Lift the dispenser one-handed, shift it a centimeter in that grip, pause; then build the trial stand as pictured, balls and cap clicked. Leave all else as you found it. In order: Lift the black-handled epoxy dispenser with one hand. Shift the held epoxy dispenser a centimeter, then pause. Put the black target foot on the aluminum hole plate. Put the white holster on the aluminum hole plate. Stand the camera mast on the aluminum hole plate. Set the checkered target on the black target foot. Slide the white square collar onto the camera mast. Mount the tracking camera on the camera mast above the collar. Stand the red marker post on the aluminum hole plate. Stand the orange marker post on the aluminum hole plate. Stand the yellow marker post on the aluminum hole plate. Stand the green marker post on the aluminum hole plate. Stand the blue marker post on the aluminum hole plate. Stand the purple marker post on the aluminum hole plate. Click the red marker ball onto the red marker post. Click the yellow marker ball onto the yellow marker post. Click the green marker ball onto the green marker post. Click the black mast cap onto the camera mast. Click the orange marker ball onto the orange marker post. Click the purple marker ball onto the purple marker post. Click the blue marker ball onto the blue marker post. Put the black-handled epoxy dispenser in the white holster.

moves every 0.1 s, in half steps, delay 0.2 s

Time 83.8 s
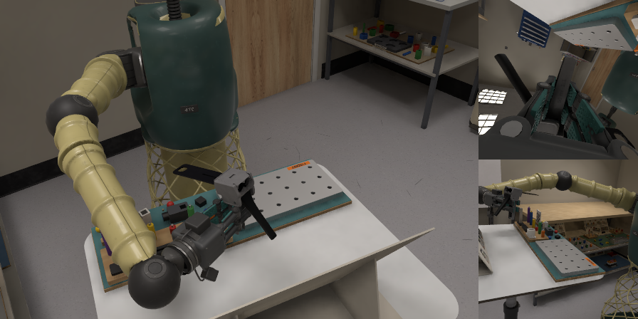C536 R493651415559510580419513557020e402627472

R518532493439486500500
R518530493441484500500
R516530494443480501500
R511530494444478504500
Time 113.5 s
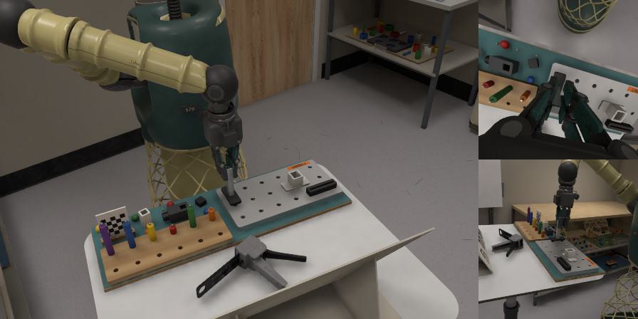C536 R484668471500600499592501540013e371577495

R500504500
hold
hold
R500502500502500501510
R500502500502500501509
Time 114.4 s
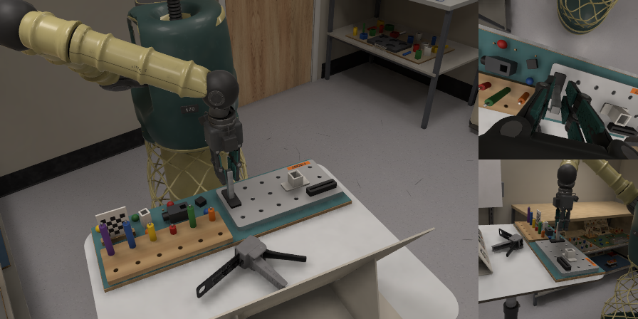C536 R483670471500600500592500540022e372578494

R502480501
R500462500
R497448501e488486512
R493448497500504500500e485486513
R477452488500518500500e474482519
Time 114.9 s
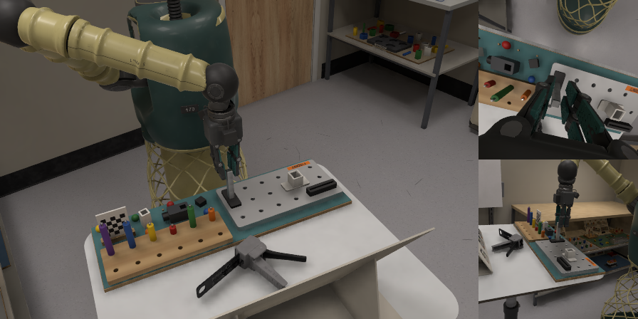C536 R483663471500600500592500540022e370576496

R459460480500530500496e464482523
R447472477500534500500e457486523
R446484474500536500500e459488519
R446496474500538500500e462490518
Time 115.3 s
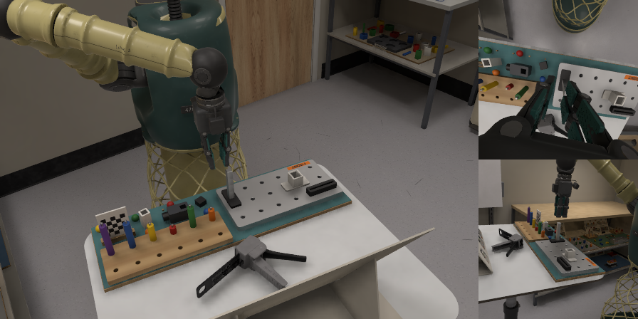C536 R475654467500600500598500522018e363572501

R448500475499536502500e464492517
R445502476499536502500
R444502473500538500500
R446502474500538500500
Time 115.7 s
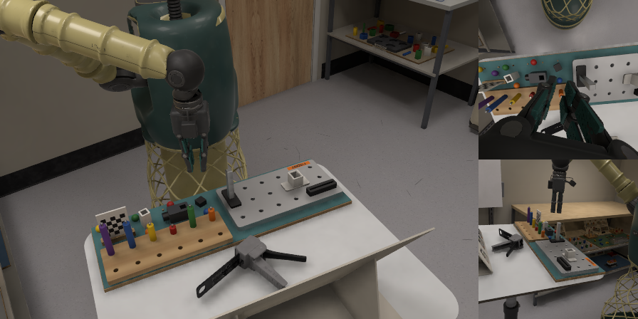C536 R464654462500600500600500494018e355571504

R446504474500536500500
R446504474500536500500
R446502474499536502500
R446504474499538502500e472500514
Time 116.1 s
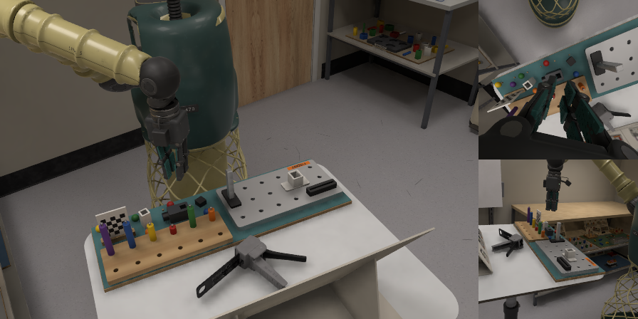C536 R452655456501600500594499467018e347570508

R448504475500538500500
R446504474500536500500
R446504474499536502500
R446504474499536502500
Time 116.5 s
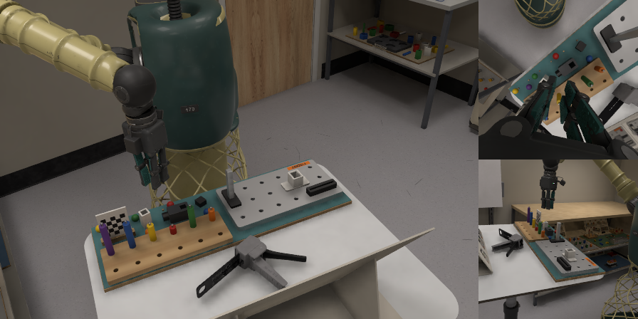C536 R440656450501600500582499442018e341570512

R448504475500536500500
R447508477500536500500e475504511
R445512476499538502500e476506509
R446518474499536502500
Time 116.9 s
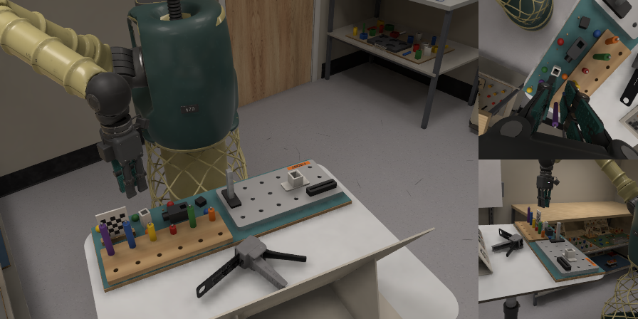C536 R428657445501600500563500422018e335570515

R451522477500534500500
R466524483500524500500
R480524491499514502500
R493516497499506502500
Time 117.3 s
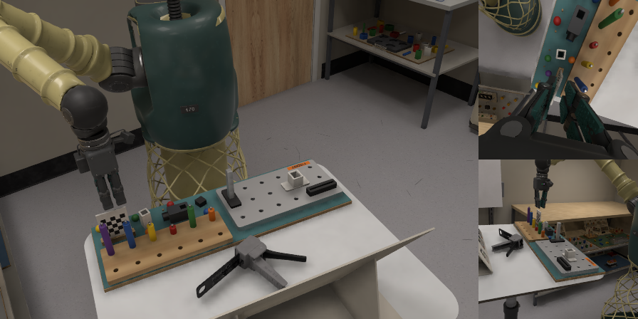C536 R418662440501600500543500410018e331571516

hold
hold
hold
hold
R502514501
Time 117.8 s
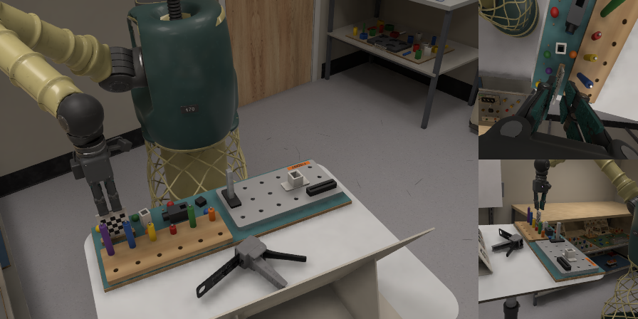C536 R417664440500600500540500408018e332571516

R502528501
R502536501
R502536501
R502530501
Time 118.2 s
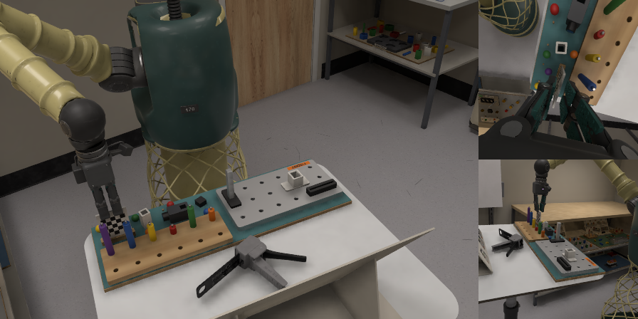C536 R417669440500600500540500408018e332572515

R500520500
hold
hold
R499498502500500500482
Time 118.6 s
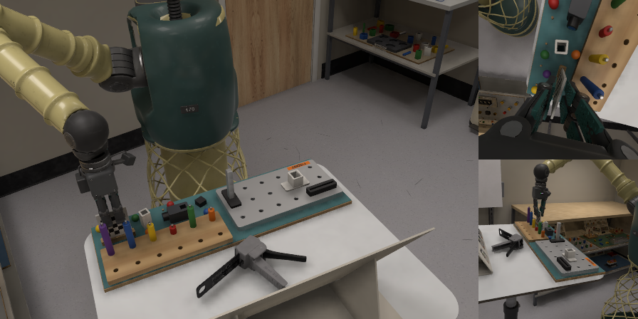C536 R417674440500600500540500408018e333573513

hold
R502500501
hold
hold
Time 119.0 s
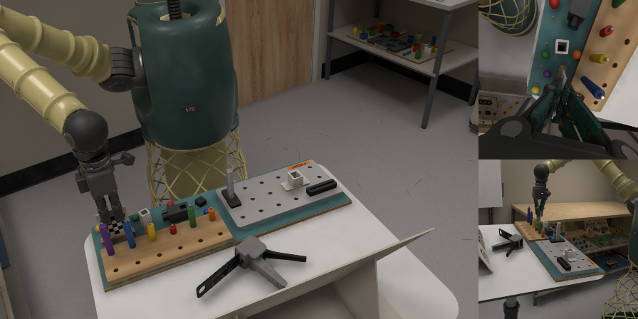C536 R417674440500600500540500408003e333573513

hold
R500480500e494500504
R506456501e495492511
R525438507e512480512
R551432514e531470509
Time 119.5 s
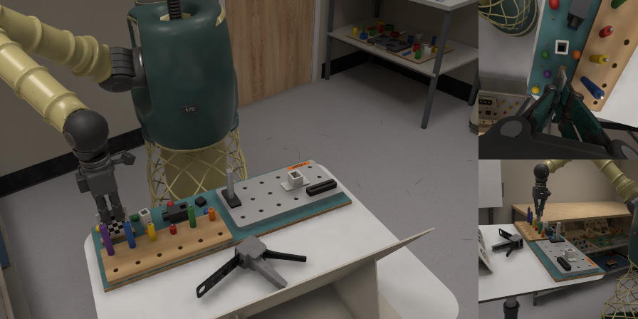C536 R417671440500600500540500408003e332573514

R576444520e550468500
R596464525e565472491
R602484525e572478486
R605494529e573482484
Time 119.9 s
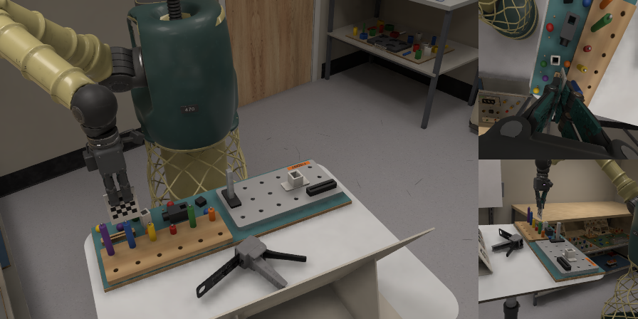C536 R429659443500600500540500408003e342566514

R605498529
R605500529
R605500529
R605500529e578492486
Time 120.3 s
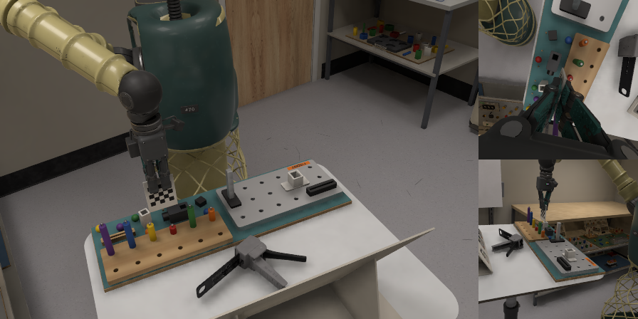C536 R451657449499600500540500408003e359562511

R604498528499500497500e575496487
R604498528e581496490
R605498529e584498493
R605500529e586500494
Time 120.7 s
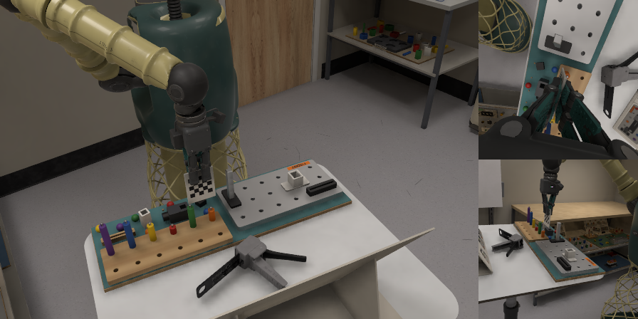C536 R474657454500600500540500408003e377561509

R605500529e585502496
R604498526e586506498
R604498528e585508500
R604500528e586510503
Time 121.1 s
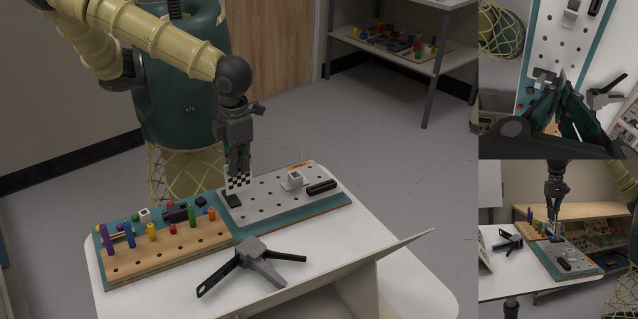C536 R497657460500600500540500408003e396561508

R605500529e587512505
R605500529e587516505
R604502528e586520507
R602506527e587522510
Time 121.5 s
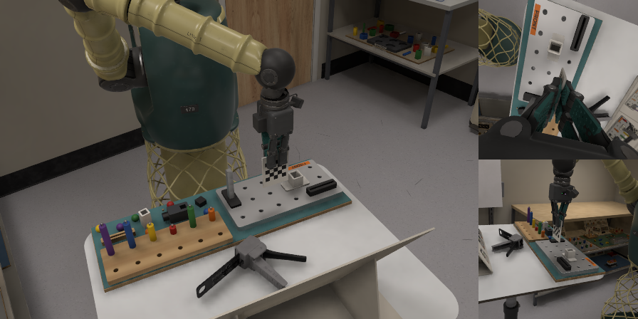C536 R519657466500600500540500408003e416564508

R590516524e579526508
R574524519e566526505
R545530513e539520500
R518528504
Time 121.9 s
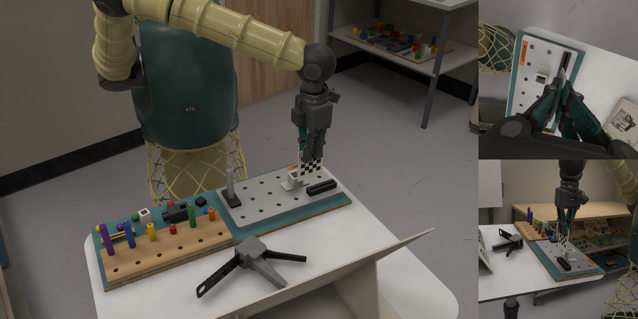C536 R540659471499600500540500408003e433569510

R504520502
hold
hold
hold
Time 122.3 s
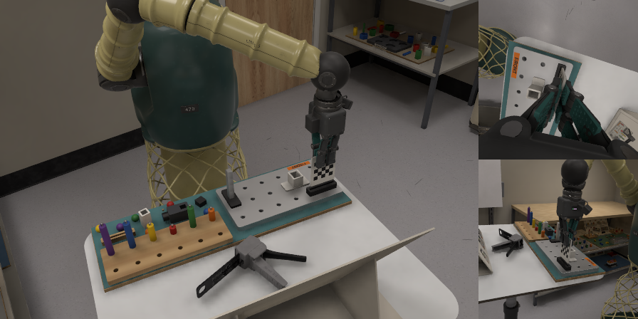C536 R544664472500600500540500408003e436571510

hold
R496504498
R496510498500502500500
R498512499
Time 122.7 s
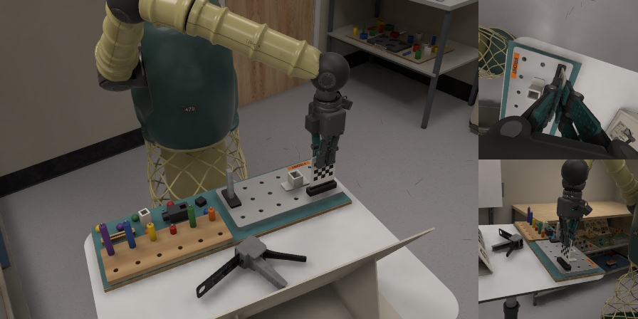C536 R544664472500600500540500408003e436571509

R500514500
R499516502
R499518502
R500512500
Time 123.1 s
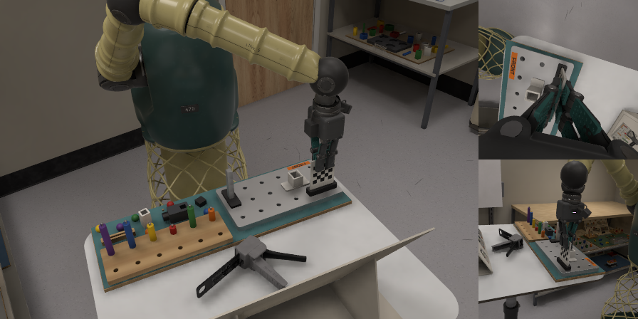C536 R544667472500600500539500408003e436572509

hold
hold
hold
R500498500500500500510
R500498500500500500508
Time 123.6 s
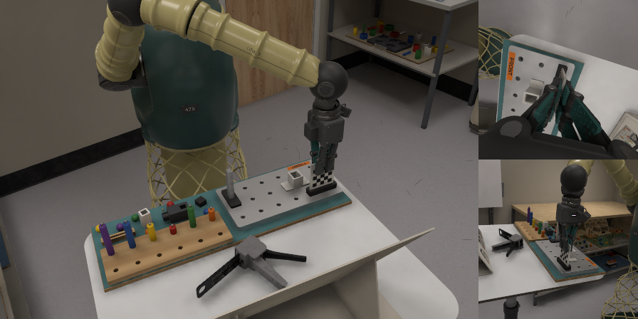C536 R544669472500600500539500408003e436573509

hold
hold
hold
hold
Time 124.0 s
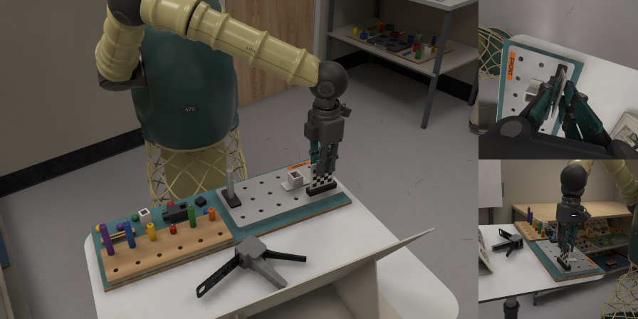C536 R544669472500600500539500408014e436573509

hold
hold
hold
R500482500
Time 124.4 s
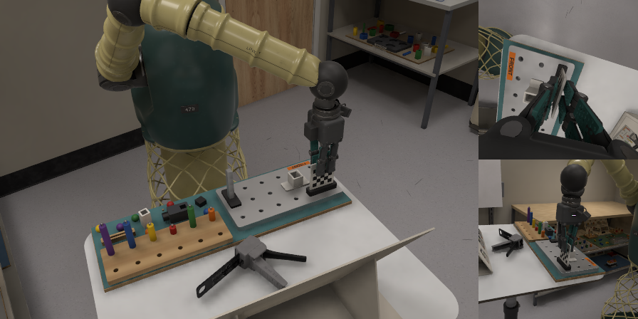C536 R544669472500600500539500408014e436573509

R499464502
R496450500
R489448500
R462450492500498500500
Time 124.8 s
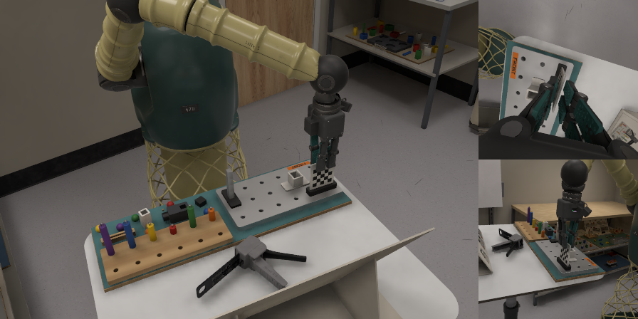C536 R544662472500600500539500408014e435570510

R431458487500496500523e433474494
R410474482500494500500
R401492481502494501500
R401502481502494501500
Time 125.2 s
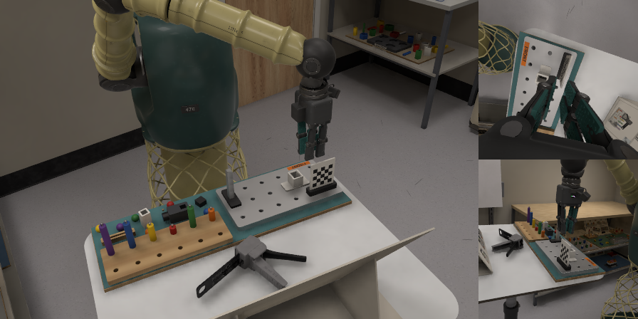C536 R530654470501600499542499409037e422564510

R400508480500494500500e409488489
R398510479499494502500e411492489
R398510479501494503500
R400510480501494503500
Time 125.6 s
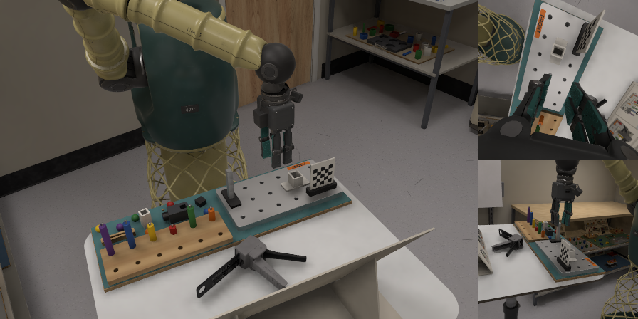C536 R509655466501600499546499411037e403561508

R401508483502494501500
R399508482500494500500e411502498
R400510480500494500500e413506499
R400510478499494502500e414508502
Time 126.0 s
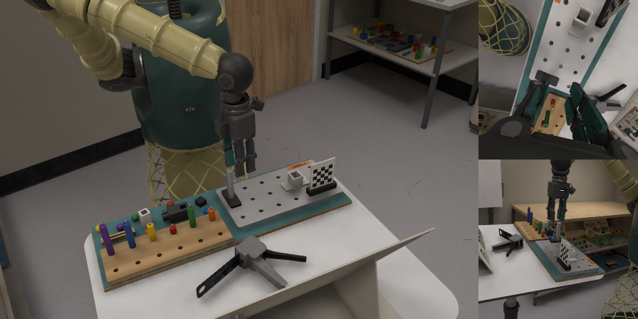C536 R487657462501600500550499413037e383561508

R400508480501494503500
R399508482501494503500
R401510481500494500500
R400512480500494500500e415516511
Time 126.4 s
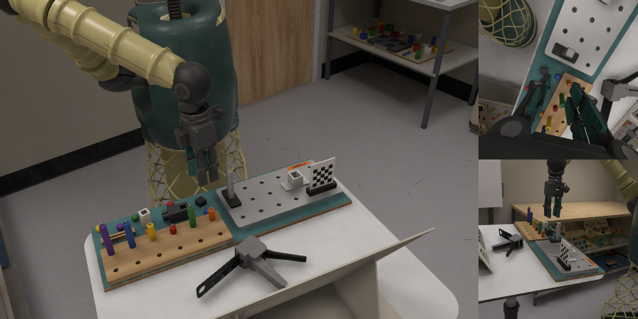C536 R465660458500600500554500416037e364562509

R401514481e417522510
R404524480499496502500e423524510
R411534483499494502500
R429546487
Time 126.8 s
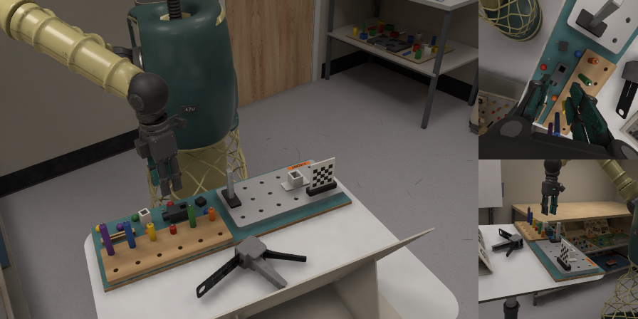C536 R443664453501600500557499418037e346567512

R452552490501496503500
R475548493
R492536499
R499518502
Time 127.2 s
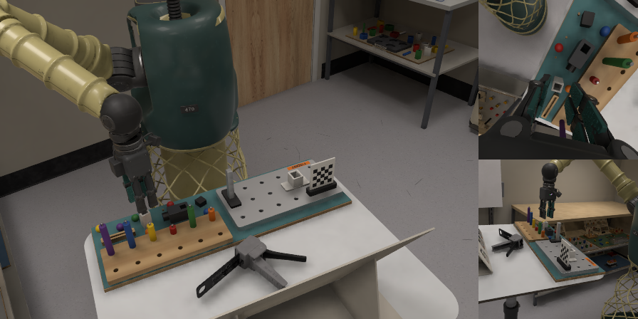C536 R432674451500600500560500420037e338572511

hold
hold
hold
hold
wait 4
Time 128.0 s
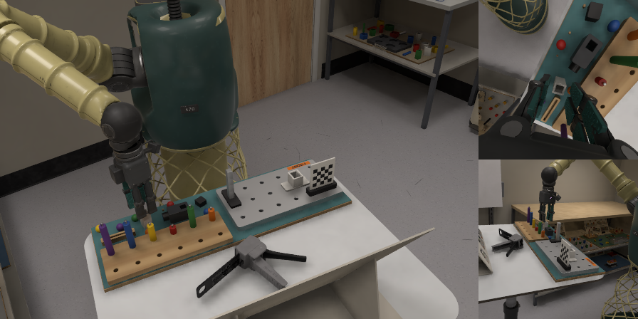C536 R432676451500600500559500420037e339572510

R502518501e498512490
R504536500
R503540499
R503530499
R502514501
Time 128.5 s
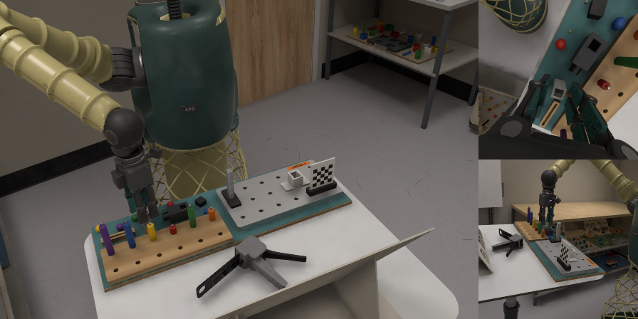C536 R432682451500600500559500420037e340574508

hold
hold
R500500500500500500472
hold
hold
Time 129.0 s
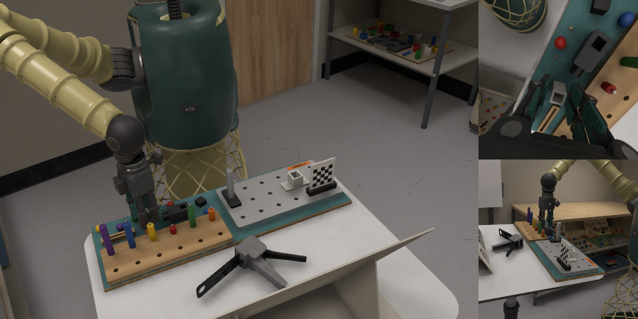C536 R432684451500600500559500420037e340575507

hold
hold
hold
hold
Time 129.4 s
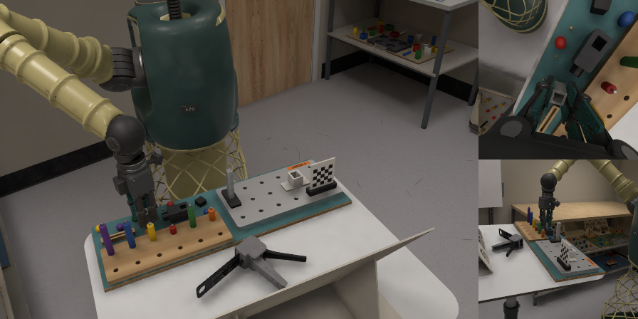C536 R432684451500600500559500420022e340575507

hold
R504478502
R509454504500502500500
R530436511500504500500
R552432516500506500500e529470513
R569436522500508500500e544468508
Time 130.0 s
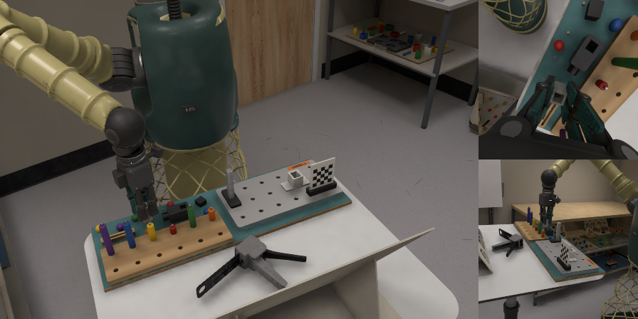C536 R435676452500600500558500419022e341571510

R580444526500510500500e556468507
R586450527500510500500e564468504
R588454528501510498500
R588456528501510498500
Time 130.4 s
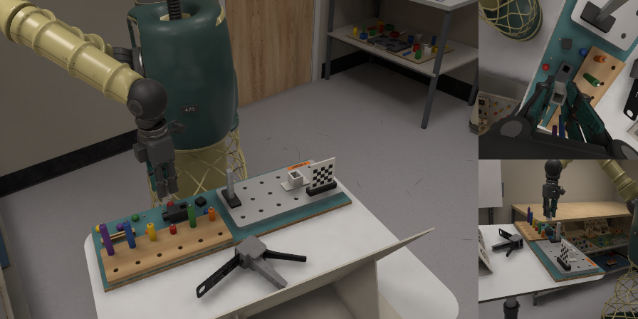C536 R451663457500600500552500415022e353564511

R588456528500512500500
R590460529500512500500e571476507
R590464529498510499500e569482506
R581478525499508497500
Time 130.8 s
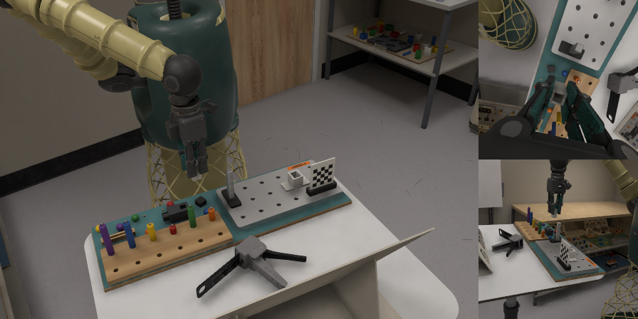C536 R470654463500600500545500411022e369558513

R569492522501508498500
R544508515
R519520506500502500500
R502518501
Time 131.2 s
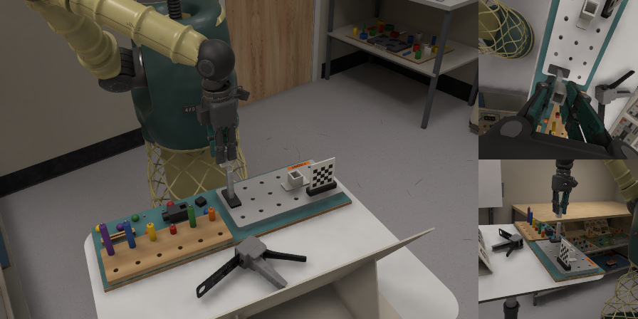C536 R485652467500600500540500408022e381556514

hold
hold
hold
R501504503
